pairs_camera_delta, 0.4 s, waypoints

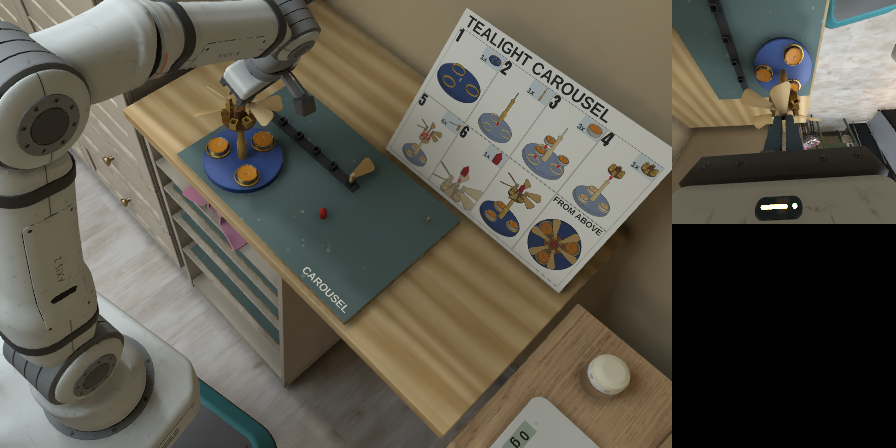R -145 -207 973, -36 21 91, -69 60 -41, 5. Camera 938, 7 -52 -85

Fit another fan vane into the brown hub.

position x=-5 y=+6 z=+11 rotation rx=+0.0 ry=+1.1 rz=+2.0 grip=-5
